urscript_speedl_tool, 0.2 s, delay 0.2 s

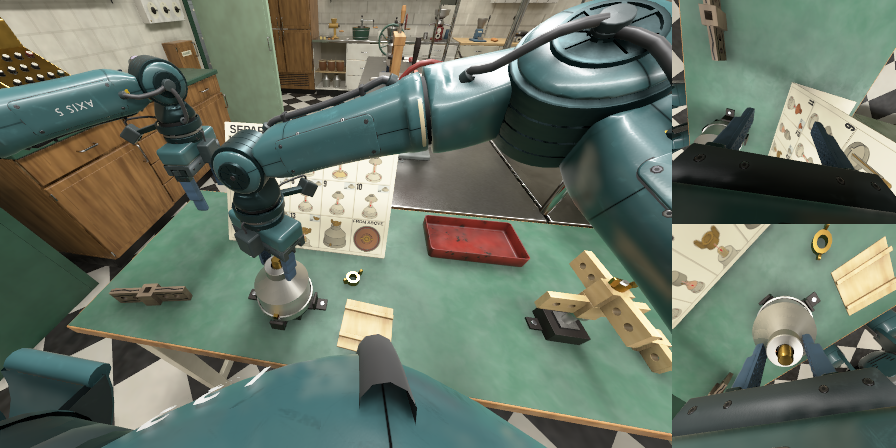R -107 349 254, 0 100 0, 83 0 -56, 51. L -268 297 410, 2 100 1, 9 -1 100, 80. Base. Camera 1356, 0 69 72, 100 0 0

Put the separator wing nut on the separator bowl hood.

speedl(in_tool([0.001, 0.006, -0.056, 0.00, 0.00, 0.00]), a=5) # right
rq_move(103) # right
speedl(in_tool([0.000, 0.000, 0.000, 0.00, 0.00, 0.00]), a=5) # left
rq_move(71) # left
set_base([0.000, 0.000, 0.00])
